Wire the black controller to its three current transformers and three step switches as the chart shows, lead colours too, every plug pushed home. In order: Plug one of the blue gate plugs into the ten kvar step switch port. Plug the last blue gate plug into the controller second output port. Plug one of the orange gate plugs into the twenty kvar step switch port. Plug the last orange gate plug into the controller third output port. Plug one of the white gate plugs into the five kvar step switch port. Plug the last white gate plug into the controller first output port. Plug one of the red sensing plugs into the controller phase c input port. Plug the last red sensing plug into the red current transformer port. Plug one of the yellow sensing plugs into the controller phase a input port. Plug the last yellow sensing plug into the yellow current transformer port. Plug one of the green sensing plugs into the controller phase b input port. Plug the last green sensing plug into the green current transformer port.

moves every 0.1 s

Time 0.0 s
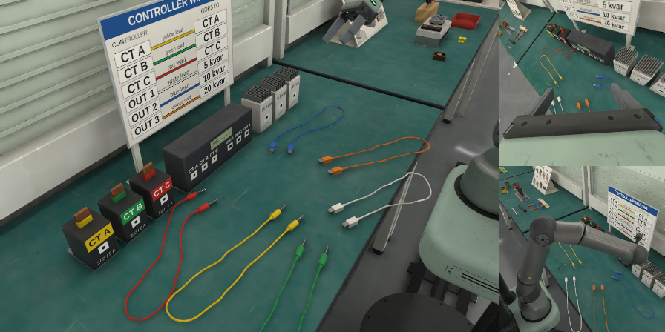C539 R556592495438570463482533593110e626515441

hold
B500504500
B500514500
B500528500
B500540500
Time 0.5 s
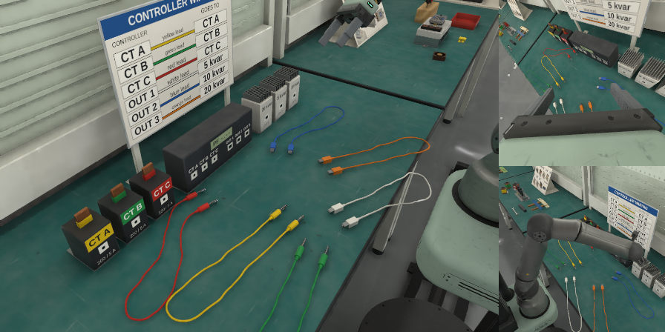C539 R552592488438570463482533593110e623515436

B501550500
B501557500
B500560500
B500560500
B500556499
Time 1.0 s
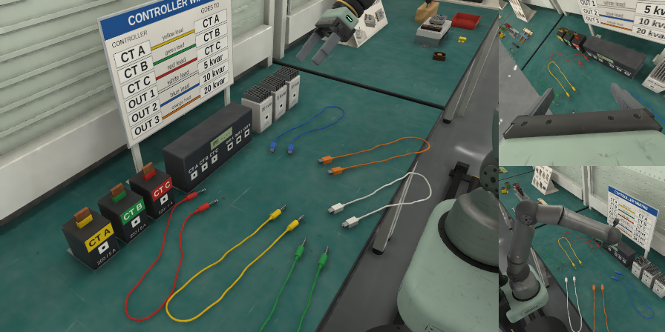C539 R534592462438570463482533593110e606515410

B501549499
B501540500
B500528500
B500515500
hold
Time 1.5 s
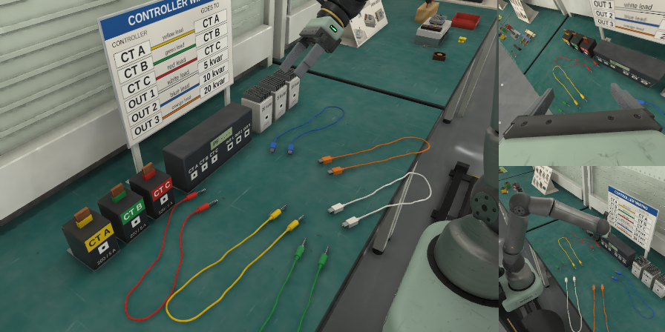C539 R524592448438570463482533593110e594515394

hold
hold
hold
hold
R500507507501497501460
R499515515503493501460
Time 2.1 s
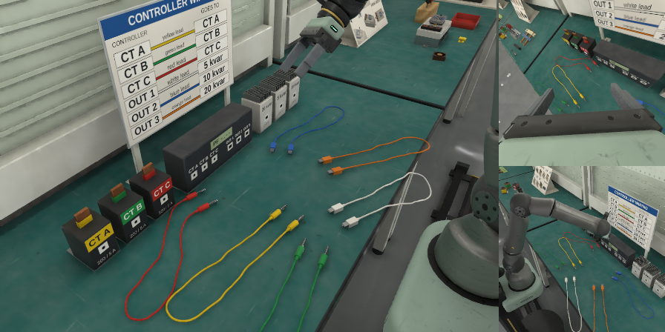C539 R525593450439570463480532593099e594516396

R499525524505488502460
R499532529506485503466
R499539533506484504500
R498543533506484505500
R498544532506484505500
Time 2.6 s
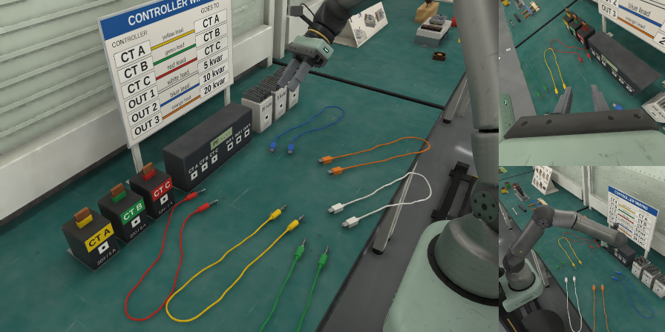C539 R524611466446570454453521586036e589531418

R498546532506485505500
R498547530505485505500
R498547529505486505500
R498548527504486505500
R498549525504487505500
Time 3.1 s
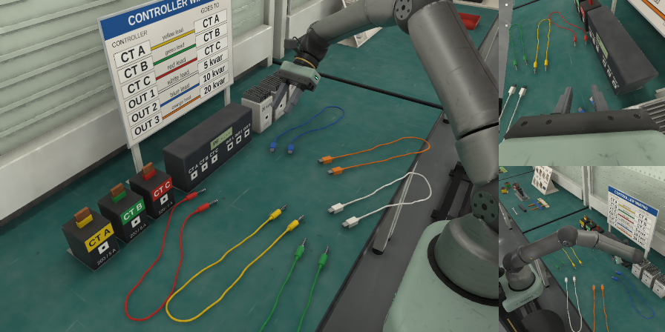C539 R523637482454570445429508570036e583558439

R498547522503489504500
R498541517502491504500
R498534511502494503500
R498525506502496502500
R498514503501498501500
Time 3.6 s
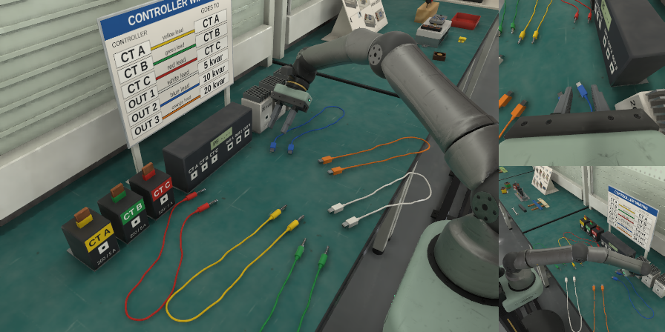C539 R522658490458569441418500558036e579583448

R499508501
hold
hold
hold
hold
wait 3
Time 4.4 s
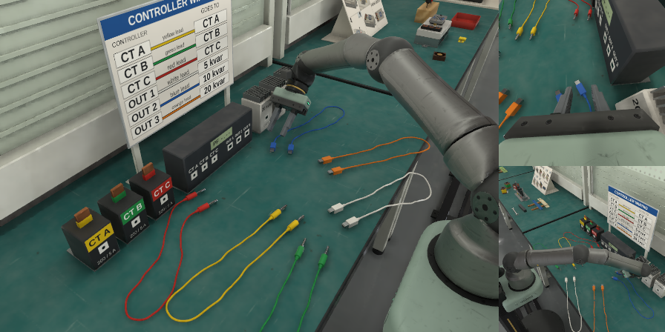C539 R522660491458569441418500558036e579584448

R501493500503500498503
R501487499507501495500
R501488497511501492500
R500495497513501490500
R499505497510501493500
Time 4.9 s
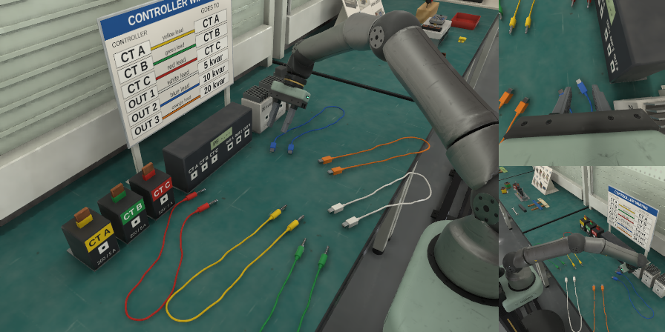C539 R522656489467583455419500559039e576570443

R499513496505500496500
R499513498502500498500
R498506498
R500502499
R500501500
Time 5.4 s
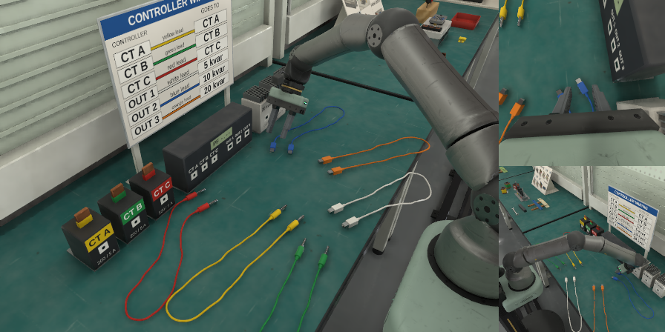C539 R522661488469585457419500559039e574568442

hold
hold
R498507497
R496514495
R495518495
R497519497
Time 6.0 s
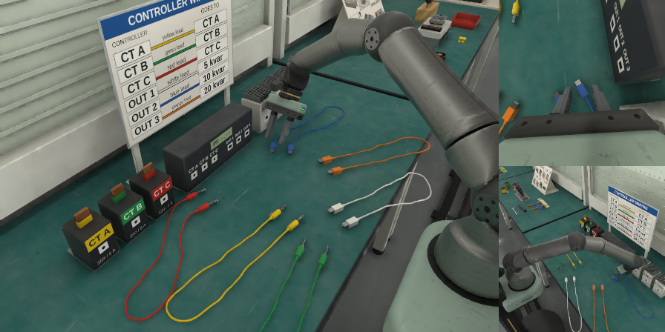C539 R520666487469585457419500559039e573570442

R499514498
R500507499
R500503500
hold
hold
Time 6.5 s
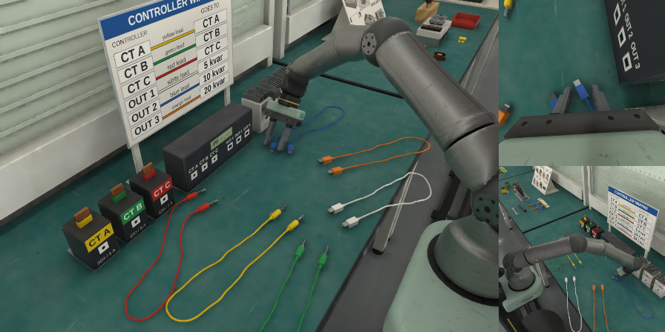C539 R520670486469585457419500559039e573573443

hold
R500500500500500500461
hold
hold
hold
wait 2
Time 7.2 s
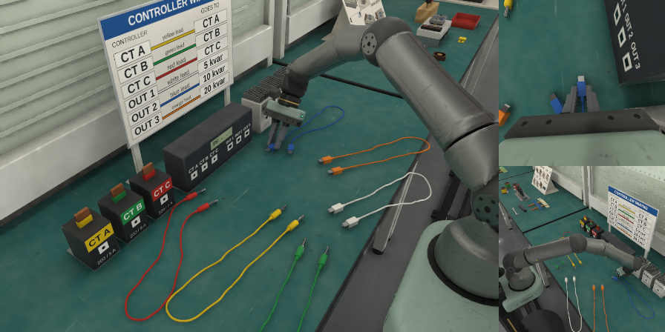C539 R520670486469585457419500559015e573573443

R502490502500502500500
R504479506500504500500
R511471515500511500500
R518470524500519500500
R525473531500525500500
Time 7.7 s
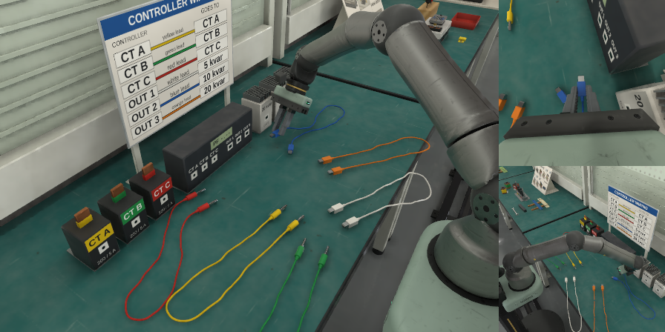C539 R524659493462585463431500572015e578565441

R528478535500528500500
R528485537500529500500
R528489537500529500500e521491500
R528492537500529500500
R529494537501529500500
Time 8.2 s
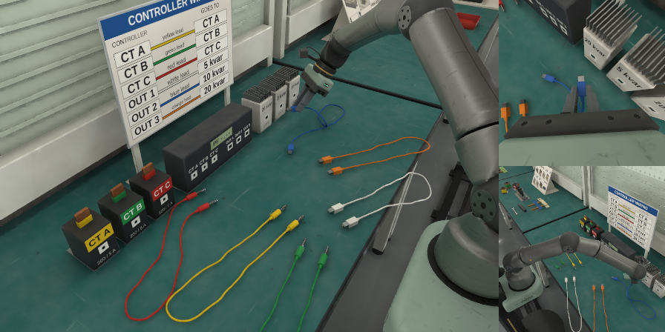C539 R540650513448585488479501598015e589559441

R527499537501529499500
R526502536500529499500
R524506536500529500500
R522511535501529500500
R513516532501527500500
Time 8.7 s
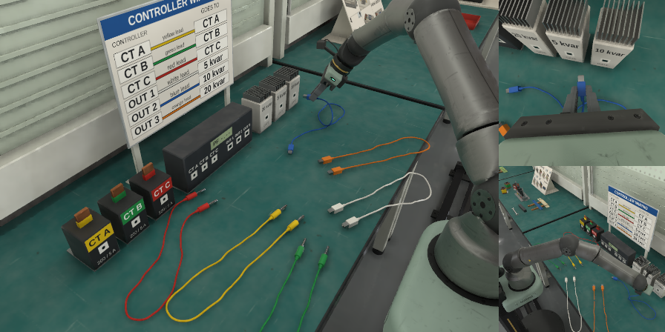C539 R554653533451585518534500594015e592561443

R502518528501522500500
R491517521500514499500
R484511516500508499500
R486505509
R493502504
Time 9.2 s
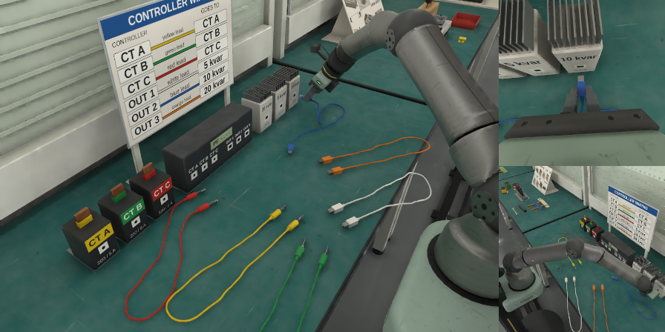C539 R550660544457586529556500583015e585570446

hold
R498501500
R499500500
hold
hold
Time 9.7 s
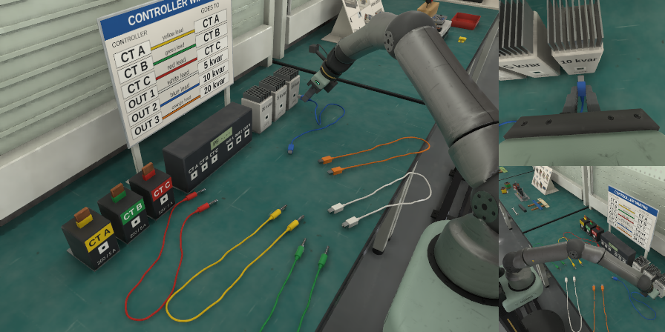C539 R550660544457585529556500583015e585571446

R497500502
R494500504
R493500505
R494500504
R494500504
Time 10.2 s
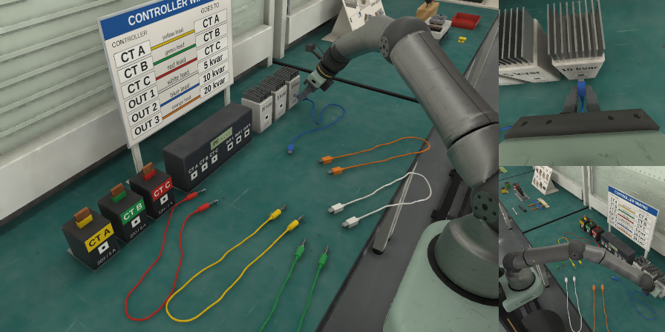C539 R547660546457585529556500583015e583573446

R494500504
R494499505501500501500
R492498506
R491498506
R491498506
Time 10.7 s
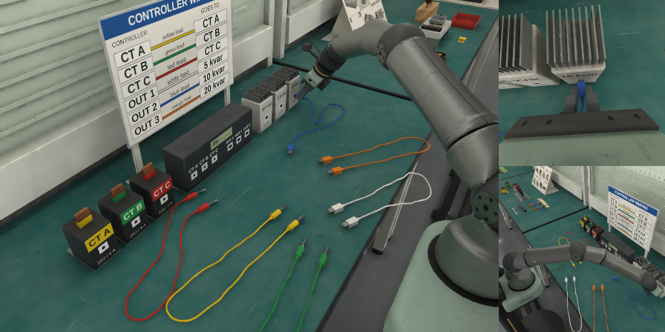C539 R545660548457586529556500583015e582577447

hold
hold
hold
R498498501
R500499500
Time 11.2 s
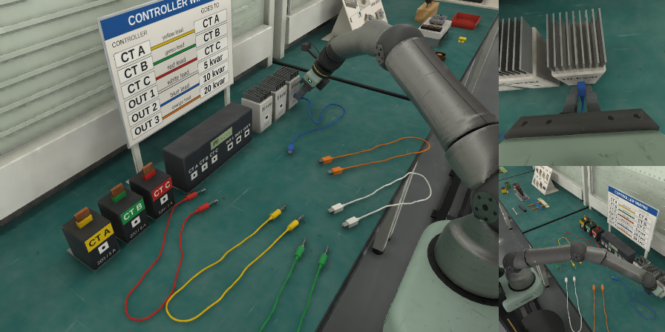C539 R544660548457585529556500583015e582577447

R501499499
hold
hold
R500498500499500500515
R499498500
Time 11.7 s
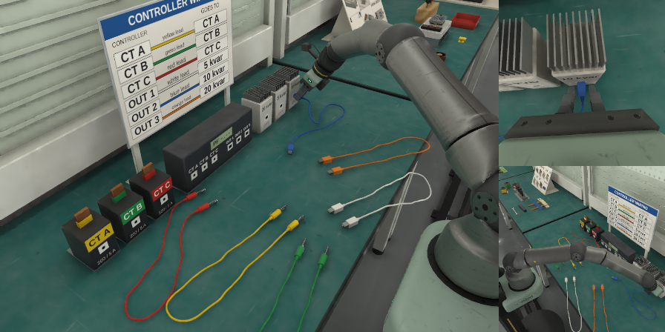C539 R544660548457585529556500583030e582577447

hold
R500501500
hold
hold
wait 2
R505491496
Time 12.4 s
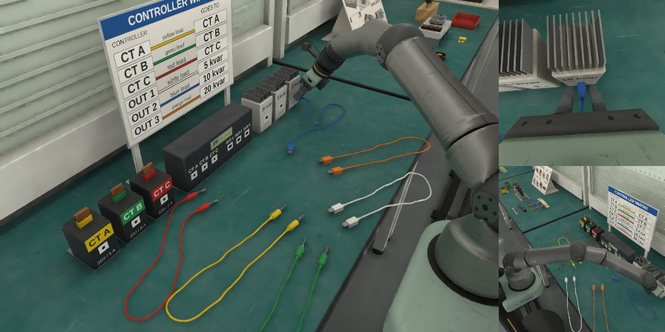C539 R544660548457585529556500583030e582577447

R510482491500499500500
R516473483500495500500
R518473475500489500500
R512476470500481500500
R503484467500474500500
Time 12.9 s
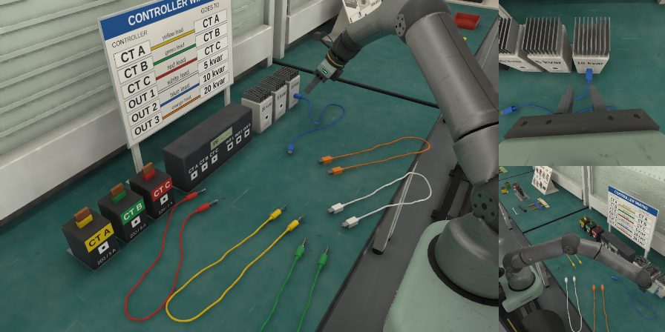C539 R551647537452585522542500591030e588560442

R496491468499471500500
R493495470499471500500
R490498471500471500500
R490500472500471500500
R490501473499471500500
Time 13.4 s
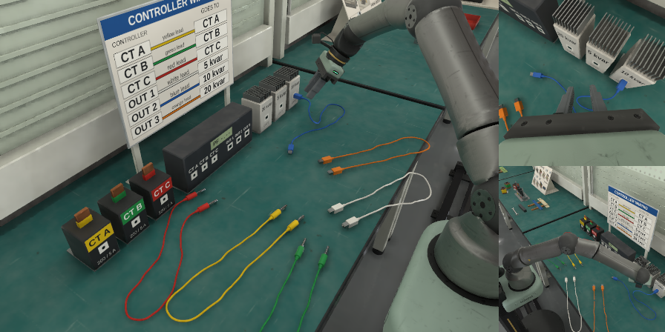C539 R547644521448585494488499599030e591559442

R489504473499471500500
R489505473499471500500
R489505473500471500500
R489508473500471500500
R489508472499472500500
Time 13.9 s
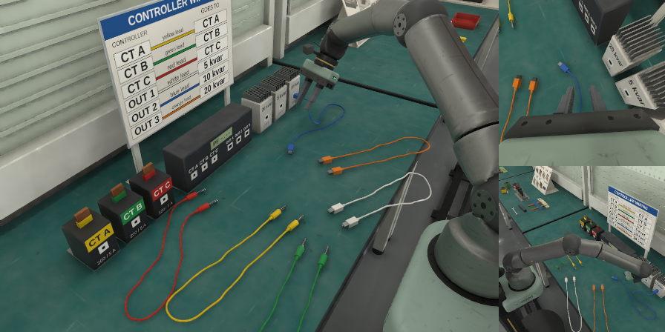C539 R541647506459585467437499578030e587564443

R489511472499472500500
R489513473500472500500
R489515474500474500500
R490517476500477500500
R493519481500483500500
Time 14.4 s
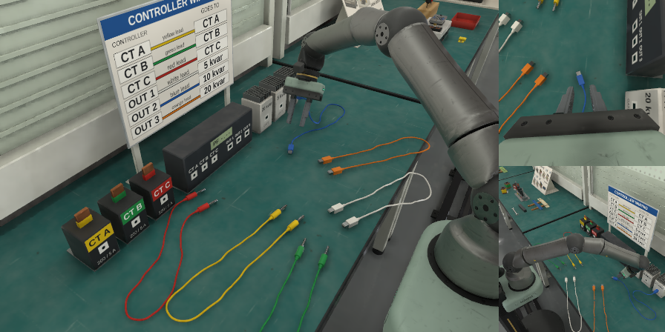C539 R535655491480585451407499537030e578568443

R496518486500489500500
R497512492499494499500
R498507497
R500503499500500500500
hold
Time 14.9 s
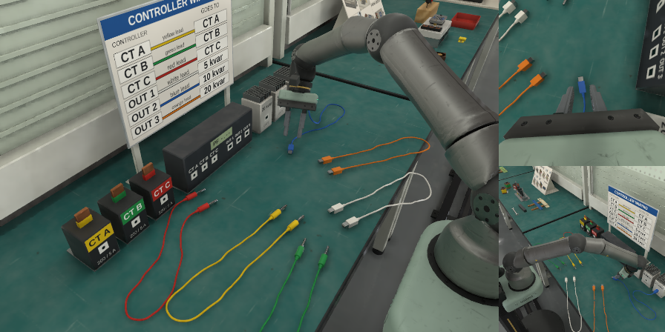C539 R534661487486585449404500527030e575571443

hold
hold
R499507497500497500500
R498515494500494500500
R498519494500495500500
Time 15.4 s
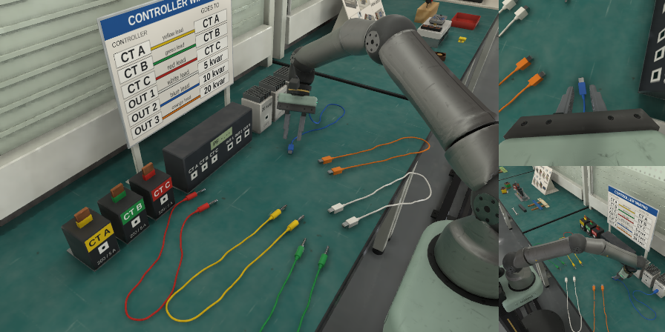C539 R534664486488585448403500523030e574572443

R499519496500497500500
R500514497500498500500
R500508499
R500503500
hold
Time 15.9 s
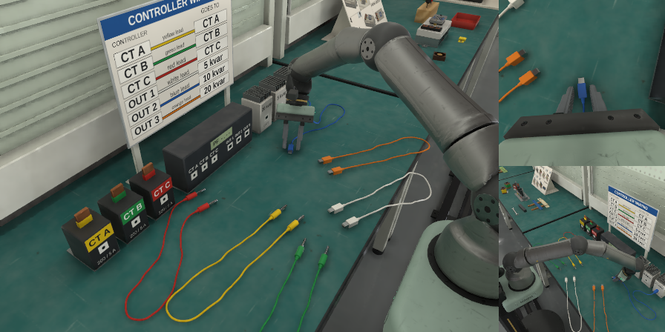C539 R533670484490585448402500519030e573575444

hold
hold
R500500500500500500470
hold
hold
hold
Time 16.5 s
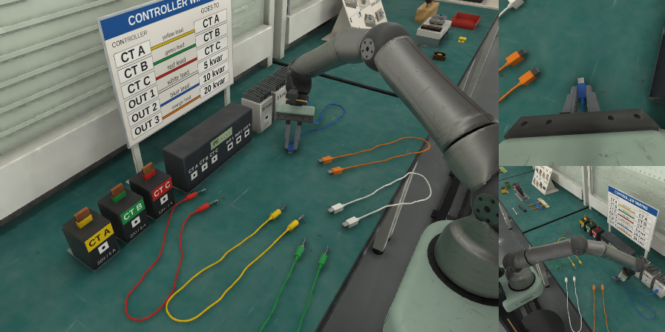C539 R533670484490585448402500519015e573575444

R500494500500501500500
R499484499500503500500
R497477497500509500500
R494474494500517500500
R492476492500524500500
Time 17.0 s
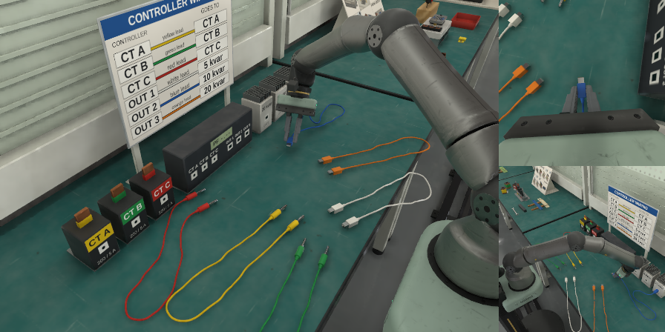C539 R532661483482585450406500534016e575566441

R491480491500527500500
R491485491500528500500
R491489491500529500500
R490492490500529501500
R490493490500528501500e510474484
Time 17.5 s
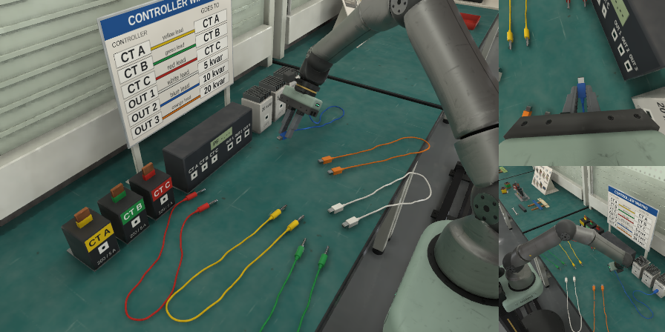C539 R527654478459585467437500578015e580548432

R491494491500528500500
R491496491500528500500
R489497490500528500500
R489498491500528500500
R490500491500529500500
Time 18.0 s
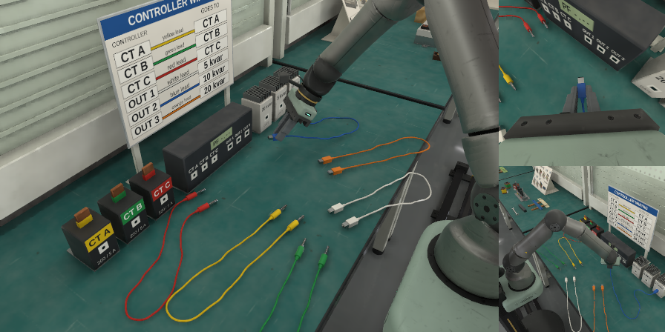C539 R521651473447585493486500599015e582536422

R490502492500529500500
R487504494500528500500
R484507496500528500500
R482511501500527500500
R478515507500524500500
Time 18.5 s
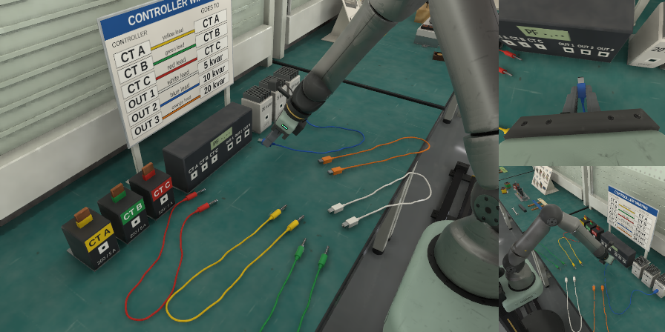C539 R513655470451585521540500592015e579533418

R476515511500518499500
R477511512500510500500
R482505510501504500500
R491501508
R495499503
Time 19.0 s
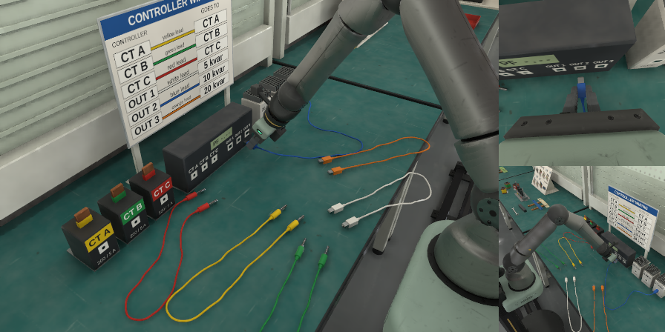C539 R503660475456585530556500583015e568539418

hold
hold
hold
R497500502
R494500504
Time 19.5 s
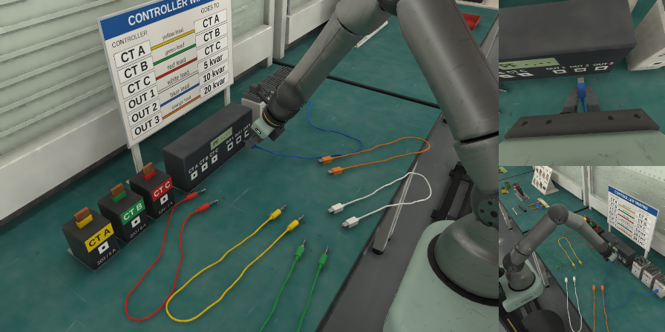C539 R502660476456585530556500583015e566539417

R492500504
R493499505
R494500505
R494500505
R493499504
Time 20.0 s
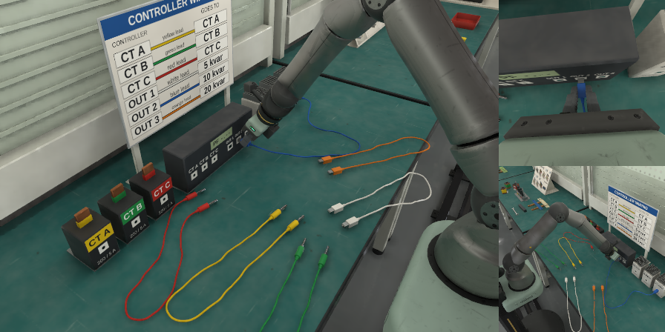C539 R499660479456585530556500583015e560541415

R492500505501501501500
R492500505
R491500506
hold
hold
